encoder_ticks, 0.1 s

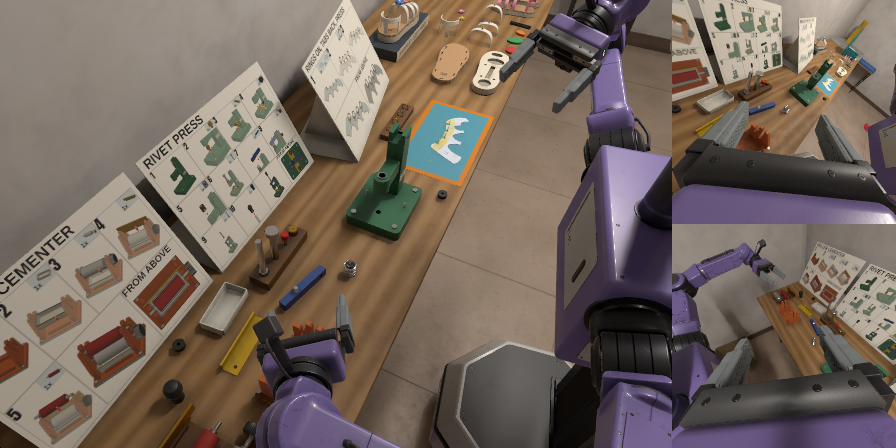R joints 149 70 100 128 111 74 -3, 290 -88 1206, 48 74 -46, 86 -51 6, 94. L joints 157 70 27 86 16 -83 142, 533 331 1037, 29 -88 -38, -88 -40 24, 94. Torso joints 580. Base. Camera 386 665 1649, 20 -63 -75, -95 -31 0
3742,2847,3190,3503,3315,2890,2015,94,3836,2846,2351,3027,2231,1106,3663,94,580,0,0,2048

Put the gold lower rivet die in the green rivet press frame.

3741,2847,3190,3504,3315,2890,2015,94,3810,2817,2377,3028,2246,1192,3620,94,580,0,0,2048
